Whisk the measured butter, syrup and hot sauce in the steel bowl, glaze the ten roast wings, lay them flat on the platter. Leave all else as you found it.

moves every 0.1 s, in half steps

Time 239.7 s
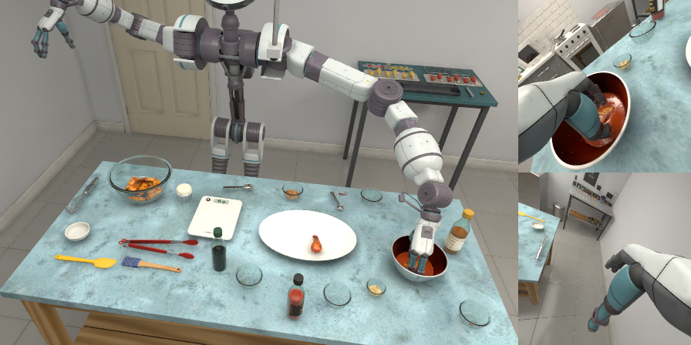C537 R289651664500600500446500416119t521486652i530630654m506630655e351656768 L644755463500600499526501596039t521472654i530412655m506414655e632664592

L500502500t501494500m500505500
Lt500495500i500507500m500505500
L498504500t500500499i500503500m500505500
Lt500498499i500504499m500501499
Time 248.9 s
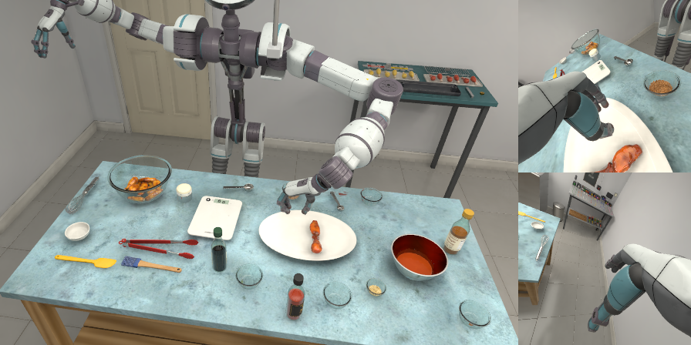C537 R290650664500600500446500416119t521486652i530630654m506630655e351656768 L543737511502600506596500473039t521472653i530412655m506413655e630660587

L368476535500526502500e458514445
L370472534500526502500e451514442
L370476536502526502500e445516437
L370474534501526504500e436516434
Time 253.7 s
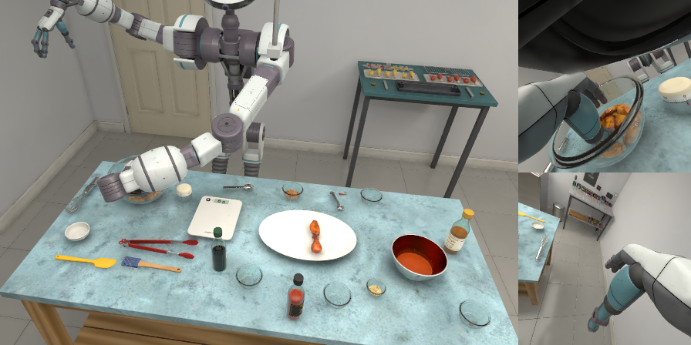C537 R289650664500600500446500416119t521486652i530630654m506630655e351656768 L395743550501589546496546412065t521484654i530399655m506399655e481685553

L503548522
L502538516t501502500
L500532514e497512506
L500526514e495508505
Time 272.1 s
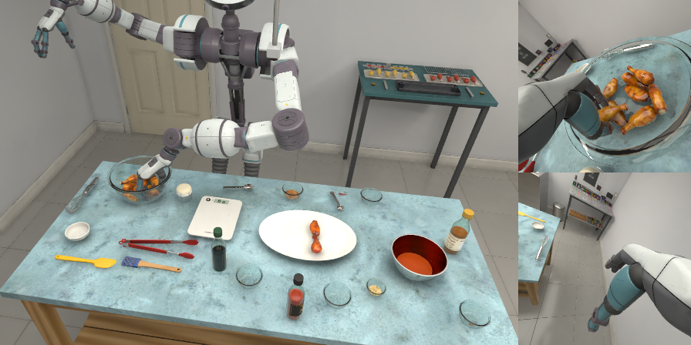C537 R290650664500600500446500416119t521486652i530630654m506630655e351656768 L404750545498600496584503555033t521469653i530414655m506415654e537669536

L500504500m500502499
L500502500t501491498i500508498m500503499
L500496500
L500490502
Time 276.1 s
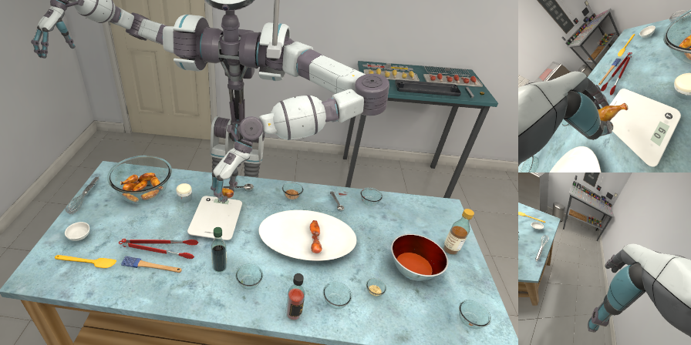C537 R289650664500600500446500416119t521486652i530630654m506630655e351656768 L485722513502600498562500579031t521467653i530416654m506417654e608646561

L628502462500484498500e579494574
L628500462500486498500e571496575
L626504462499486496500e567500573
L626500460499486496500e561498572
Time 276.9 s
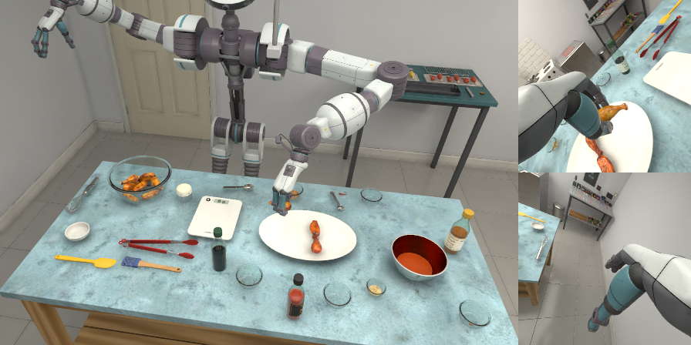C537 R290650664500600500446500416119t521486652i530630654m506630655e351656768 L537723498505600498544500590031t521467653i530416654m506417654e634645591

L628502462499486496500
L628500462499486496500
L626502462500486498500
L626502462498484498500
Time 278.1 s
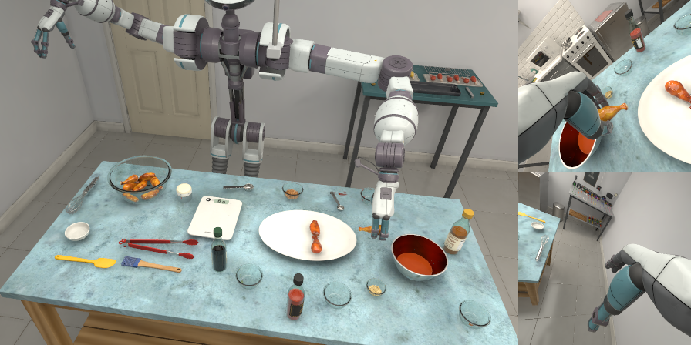C537 R289650664500600500446500416119t521486652i530630654m506630655e351656768 L614727475508600500515499599031t521467653i530416654m506417654e643647609

L626514460497486496500
L626518462499486496500
L622522463500486498500
L608532467500488498500
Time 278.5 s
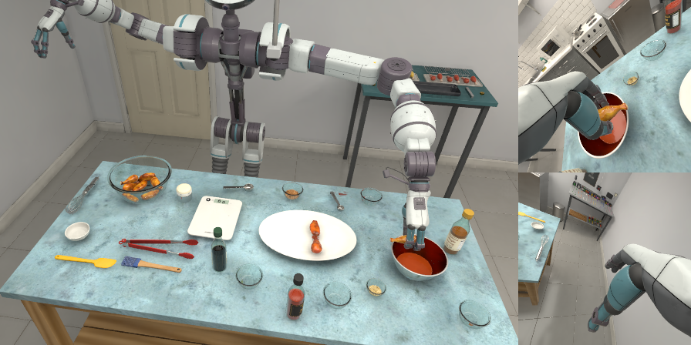C537 R290650664500600500446500416119t521486652i530630654m506630655e351656768 L639730468509600500506499600031t521467653i530416654m506417654e641647605

L587548474500490498500e482510458
L554568484500496500500e481510464
L525578492498500502500
L506578499498502502500
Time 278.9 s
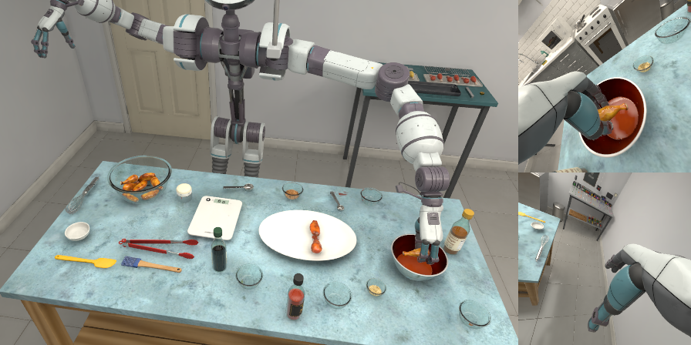C537 R290650664500600500446500416119t521486652i530630654m506630655e351656768 L649743465508600501504499600031t521467653i530416654m506417654e637650597

L500568502498502502500
L498554500
L498542500
L498526500
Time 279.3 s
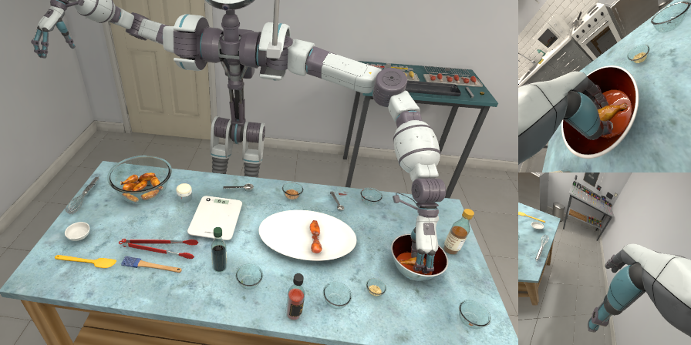C537 R290650664500600500446500416119t521486652i530630654m506630655e351656768 L649754465507600500504500600031t521467653i530416654m506417654e635654594

L500510500500500500500
hold
hold
hold
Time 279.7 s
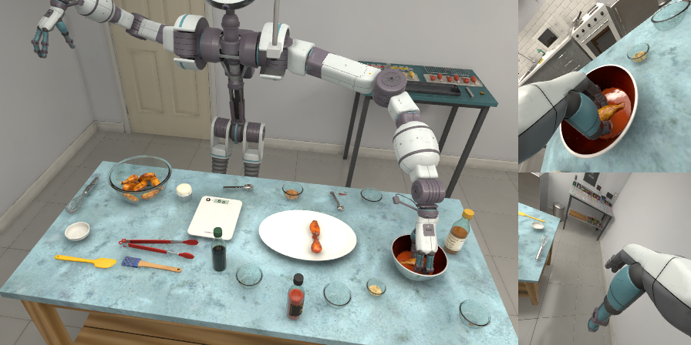C537 R290650664500600500446500416119t521486652i530630654m506630655e351656768 L649754465507600500504500600030t522467653i530416654m506417654e635654593

hold
hold
L498498500
hold
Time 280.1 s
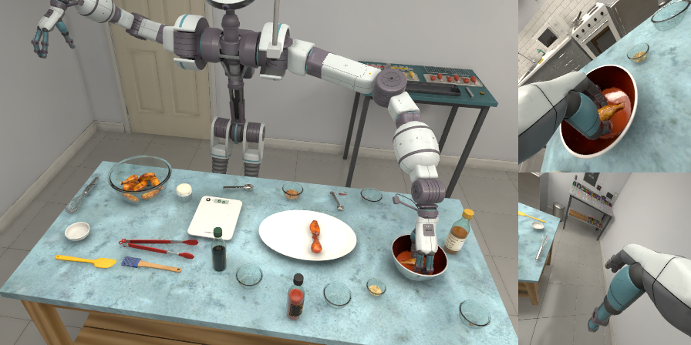C537 R290650664500600500446500416119t521486652i530630654m506630655e351656768 L649754465507600500504499600030t522467653i530416654m506417654e635654593

hold
hold
hold
hold
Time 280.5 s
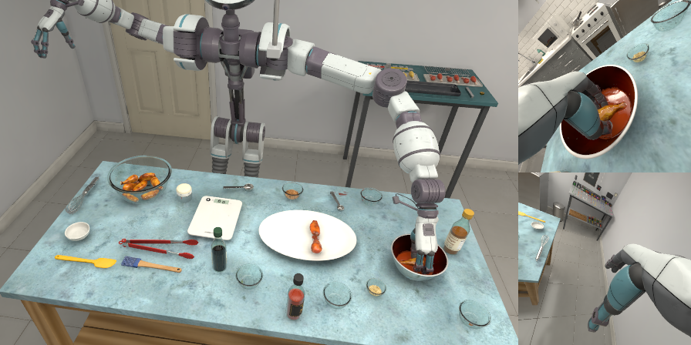C537 R290650664500600500446500416119t521486652i530630654m506630655e351656768 L649754465507600500504499600030t522467653i530416654m506417654e635654594

hold
Lt501491498
Lt500494499i499505499m501500500
Lt500501500i500499500m500496500
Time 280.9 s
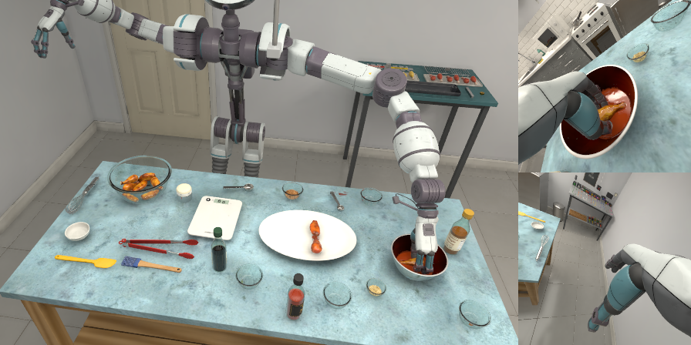C537 R290650664500600500446500416119t521486652i530630654m506630655e351656768 L649754465507600500504499600031t521467653i530416654m506416654e635654594

Lt500507500i500494500m500493500
Lt500508500i500493500m500493500
hold
hold
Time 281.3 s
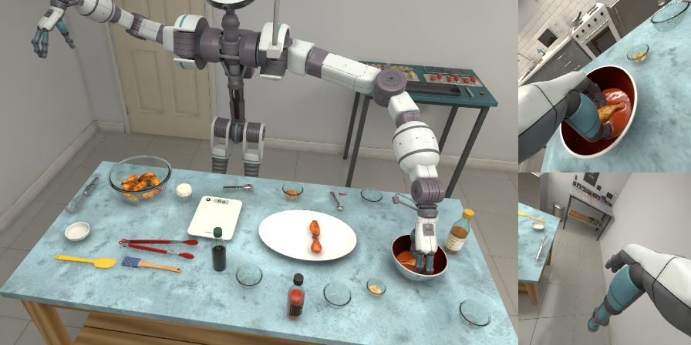C537 R289650664500600500446500416119t521486652i530630654m506630655e351656768 L648754465507600500504500600044t521473653i530409654m506409654e635654594

hold
L500500502t500503500
L500502502501496494500
L496504501500490488500t500504501
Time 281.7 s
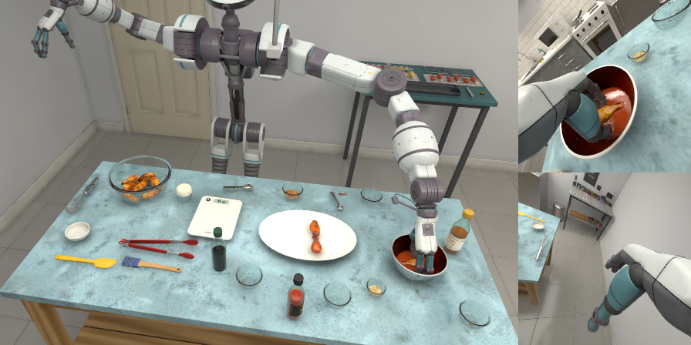C537 R290650664500600500446500416119t521486652i530630654m506630655e351656768 L649754465509600501502499600045t521474653i530409654m506409654e635654594

L494504499500486484500
L494504499499486482500
L498504500498492486500
hold
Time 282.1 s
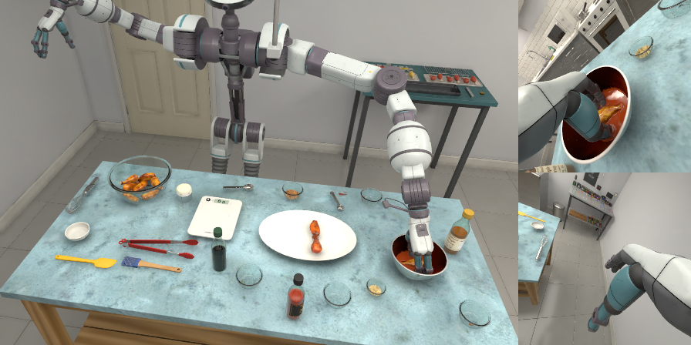C537 R289651664500600500446500416119t521486652i530630654m506630655e351656768 L648754465519598501495500600046t521475653i530409654m506409654e635652593

Li500499501
Lt500503500
hold
hold
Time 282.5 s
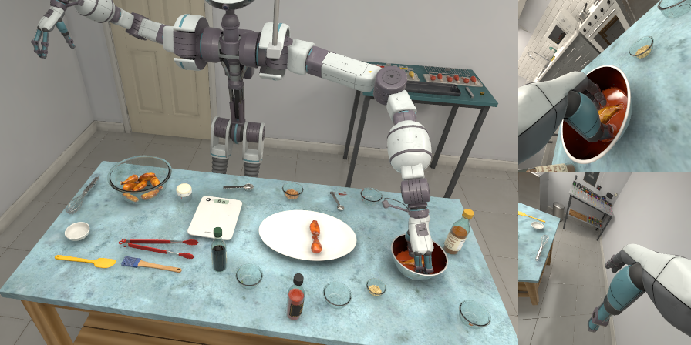C537 R289651664500600500446500416119t521486652i530630654m506630655e351656768 L648754465519598500495501600046t521476653i530410655m506409654e635652594

Li500498500
L502504500
Lt500499500i500502500m500501500
L500502500t500495500i500504500m500504500
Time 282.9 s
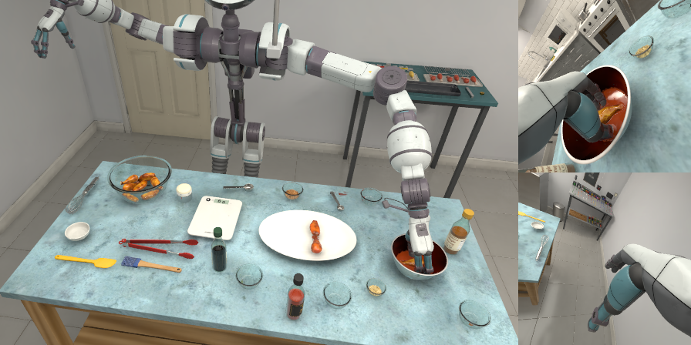C537 R289651664500600500446500416119t521486652i530630654m506630655e351656768 L648754465519598500495501600045t521475653i530410655m506409654e635652594

L500500500
Lt500495500i500505500m500504501e499494496
L502502500t500496500i500505500m500504501
L500502500t500496500i500505500m500504500
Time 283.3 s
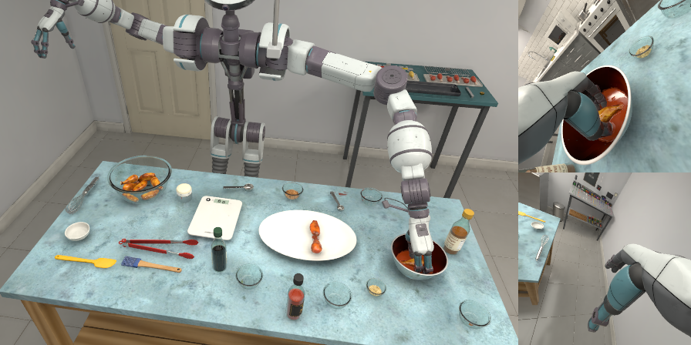C537 R289650664500600500446500416119t521486652i530630654m506630655e351656768 L648754465519598500495501600036t521470653i530414655m506414655e635651593

Lt500501500i501500500m500506500
L500504500i500499500m500506500
L501504496t500496499i500503499m500501499
L501502482t500491499i500505499m500500499
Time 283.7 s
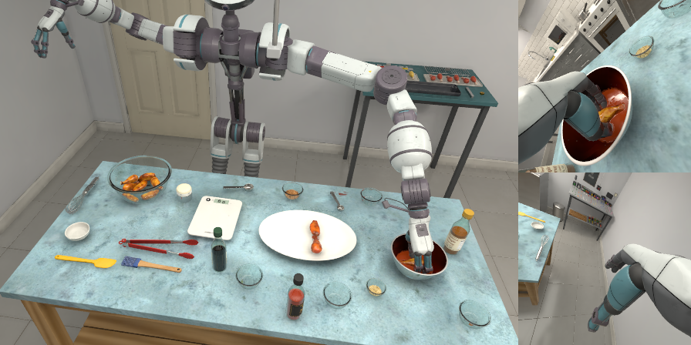C537 R289650664500600500446500416119t521486652i530630654m506630655e351656768 L648754464519598501495500600034t521471653i530416654m506417655e635651593

L501500480t501488498i500507499m500501499
L499500518t501488498
L499500549i500507499m500503499
L503500504
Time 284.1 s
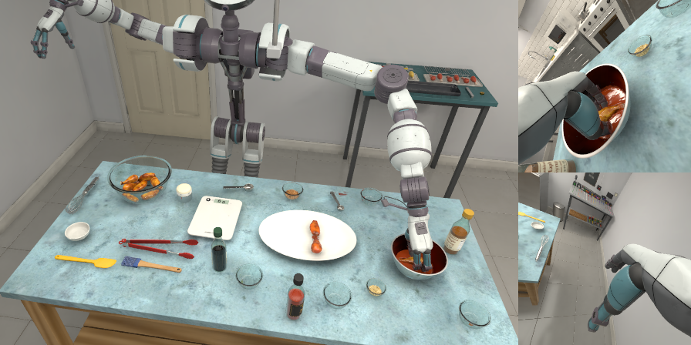C537 R289650663500600500446500416119t521486652i530630654m506630655e351656768 L648754468519598501495500600030t522468653i530417655m506417654e636651596

L503500449m500504499
L498502482t501490498
L496504541e524484541
L502500514500498500500e505490509
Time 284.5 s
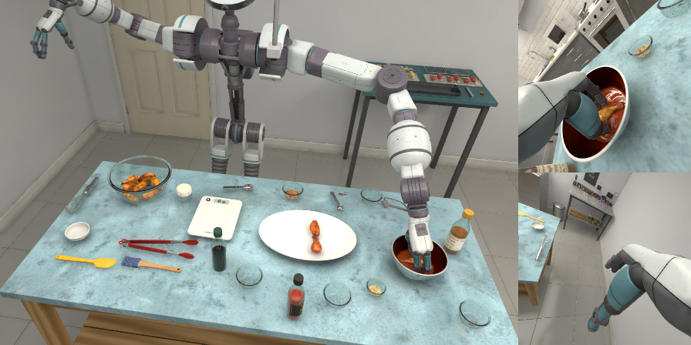C537 R289651662500600500446500416119t521486652i530630654m506630655e351656768 L648754467519598501495500600029t522467653i530418655m506417654e636651595

L505500461
L500504484
L498504541502500502500
L500500540500500514500
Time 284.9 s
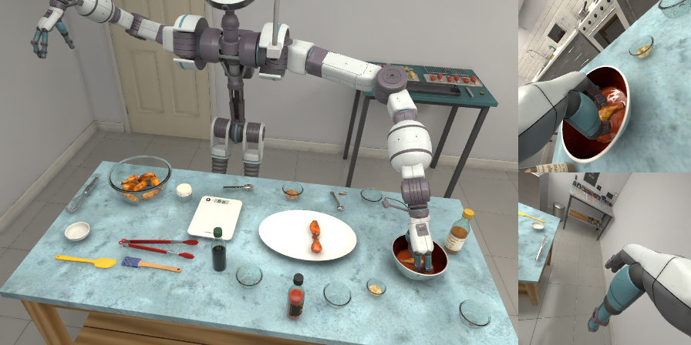C537 R289651663500600500446500416119t521486652i530630654m506630655e351656768 L648754467518598502494499600029t522467653i530419655m506417654e635651594

L502498502498500529500
L501498482497500539500e490530487
L498500484498500543500e493538495
L497502496498498547500
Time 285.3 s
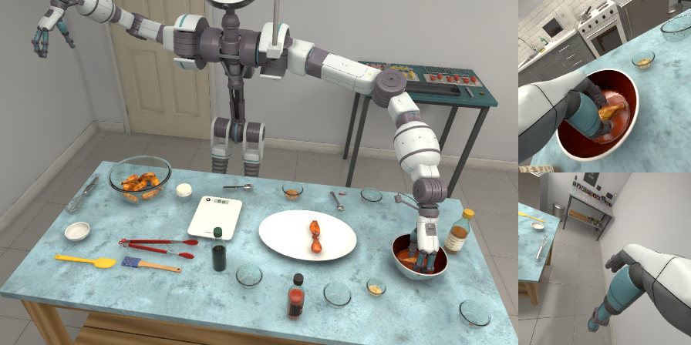C537 R289650664500600500446500416119t521486652i530630654m506630655e351656769 L647754465492600500495499600028t522467653i530419654m506417654e635655594

L494498497496498545500i499506499m500504499
L494496501497500533500
hold
L500492500
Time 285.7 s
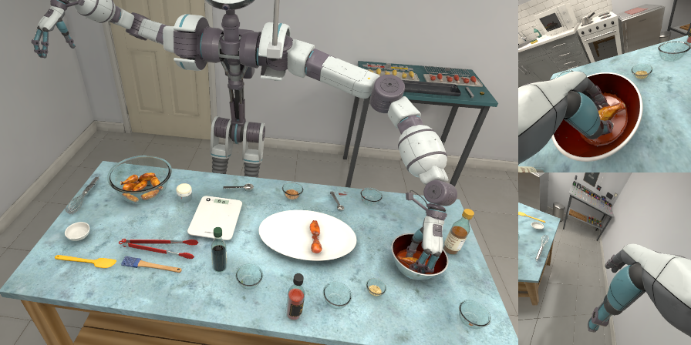C537 R290650664500600500446500416119t521486652i530630654m506630655e351656768 L645753465474596499495500600028t522467653i530420655m505418654e634660593

L498482498
L496470499502500486500
L494464501502500469500
L496450501502500459500
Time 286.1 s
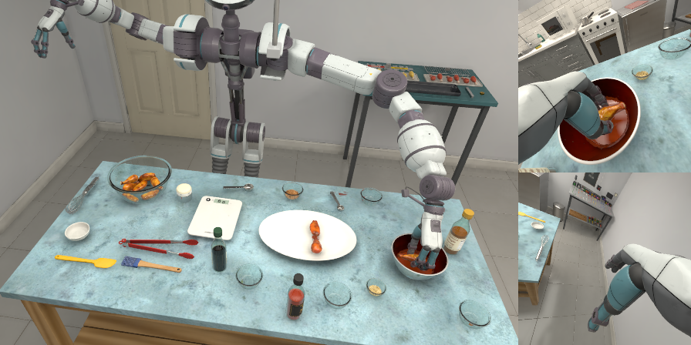C537 R290650664500600500446500416119t521486652i530630654m506630655e351656768 L645748465486599499495500600028t522467653i530420655m505418654e636656595

L502442502502500457500
L506434499502500459500
L508438501503500461500
L508450499502502467500
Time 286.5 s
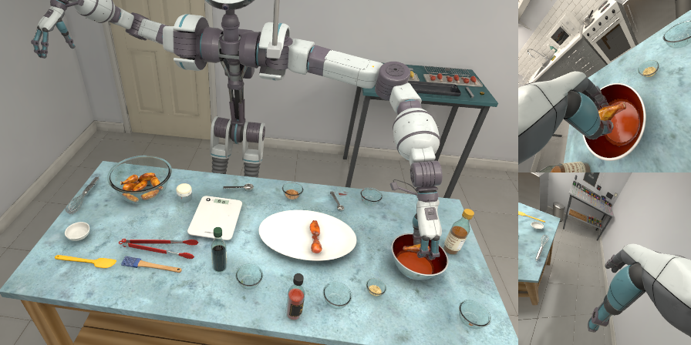C537 R289650664500600500446500416119t521486652i530630654m506630655e351656768 L647735465514599501494500600028t522467653i530420655m505418654e638650600

L506474499
L504492499501500494500
hold
hold
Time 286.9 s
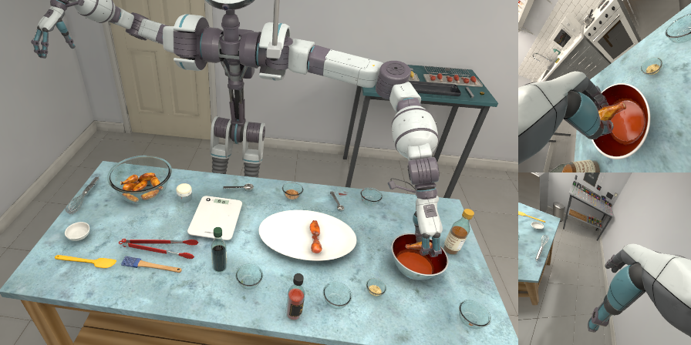C537 R290650664500600500446500416119t521486652i530630654m506630655e351656768 L648733465519598501494500600028t522467653i530420655m505418654e639649600

L469494506500516500500
L437488515500532500500
L408482521500544498500
L394480523500550500500
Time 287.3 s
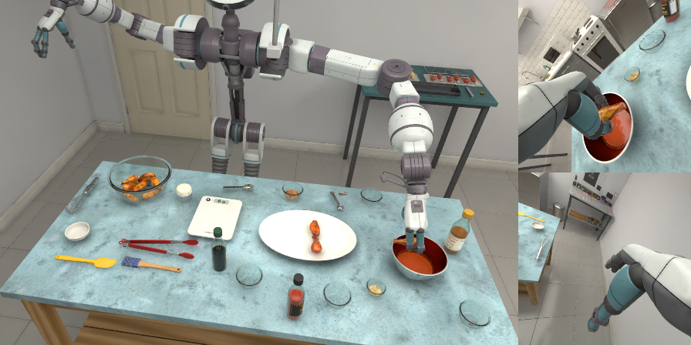C537 R290650664500600500446500416119t521486652i530630654m506630655e351656768 L635730467520598497516500599028t522467653i530420655m505418654e640648604

L386480524500556500500
L388482524500556502500e506490511
L388482524500556502500
L388482524500556502500
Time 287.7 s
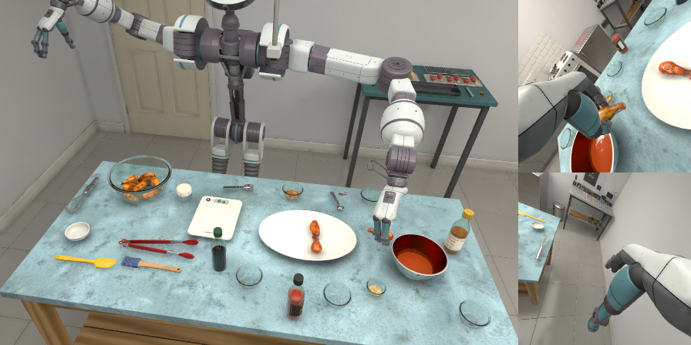C537 R290650664500600500446500416119t521486652i530630654m506630655e351656768 L613727472518598489552500585028t522467653i530420655m505418654e642647606

L386486524500556502500
L386494524500556502500
L386506524500556502500
L388516522500556502500
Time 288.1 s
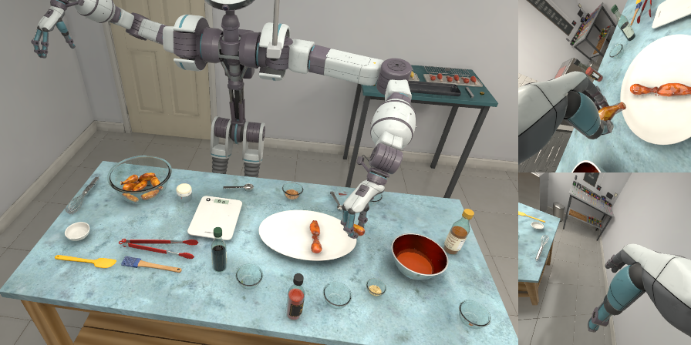C537 R289650664500600500446500416119t521486652i530630654m506630655e351656768 L590726476513598482580500559028t522467653i530420655m505418654e640648604

L390528523502556502500e478506457
L392534523500556502500e475506453
L392536521500556502500
L394542523500556502500
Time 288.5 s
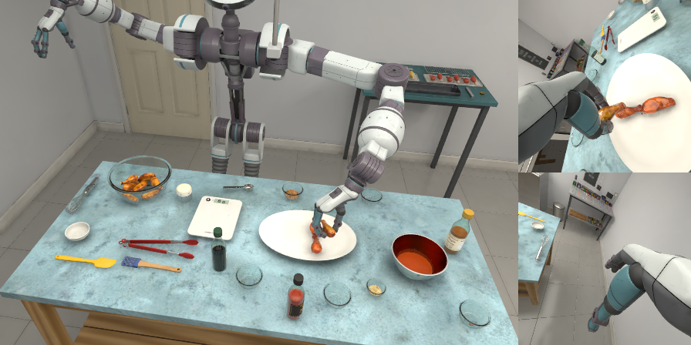C537 R290651664500600500446500416119t521486652i530630654m506630655e351656768 L569733481505598479597500525028t522467653i530420655m505418654e636649595

L396540519500554502500
L404544520500552500500
L424552517500540500500e462520447
L449558511500528502500
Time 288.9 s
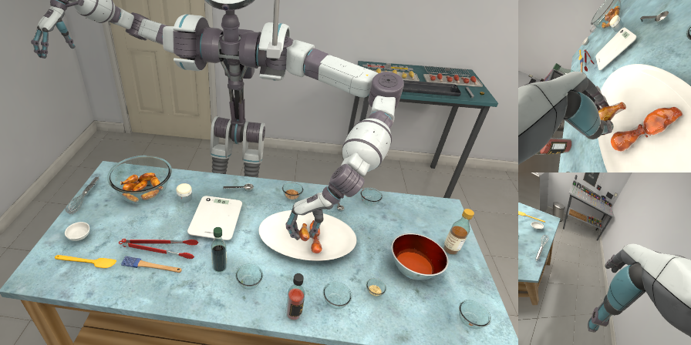C537 R289650664500600500446500416119t521486652i530630654m506630655e351656768 L551742484498597478600500493028t522467653i530420655m505418654e629654584

L475560506500514502500
L488554504500506500500
L498532500500502500500
L498512500
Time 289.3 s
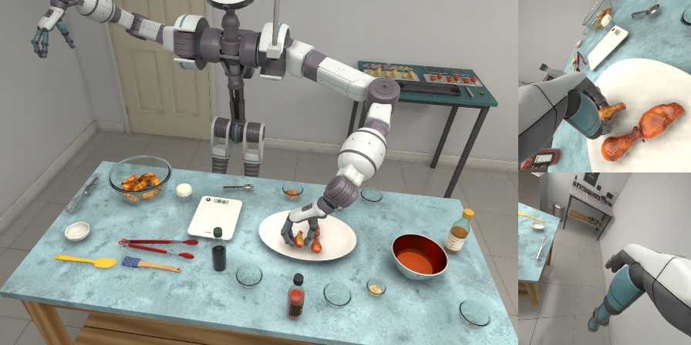C537 R290650664500600500446500416119t521486652i530630654m506630655e351656768 L548751484497597478599501488028t522467653i530420655m505418654e625658580

hold
hold
hold
L500506500
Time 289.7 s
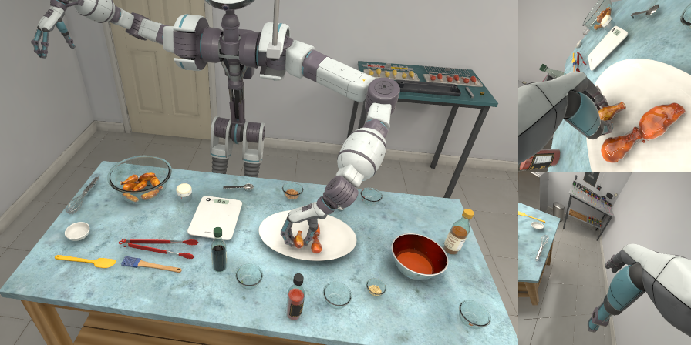C537 R289650664500600500446500416119t521486652i530630654m506630655e351656768 L548751484497597478599501488028t522467653i530420655m505418654e625658580

L500514500
L500518500
L500514500
hold
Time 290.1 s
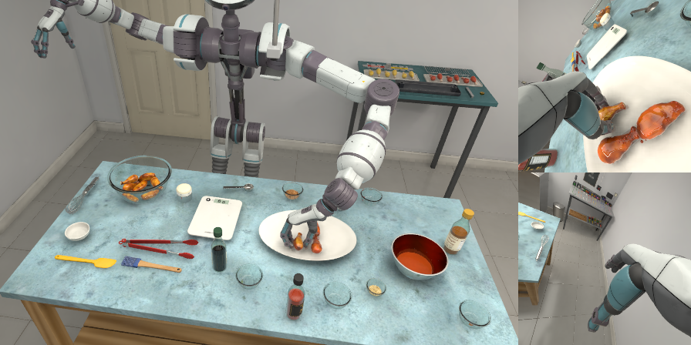C537 R290650664500600500446500416119t521486652i530630654m506630655e351656768 L548754484496597478599501488027t522467653i530420654m505418654e625659580

L502506500
hold
hold
Lt500495499i500503499m500502499
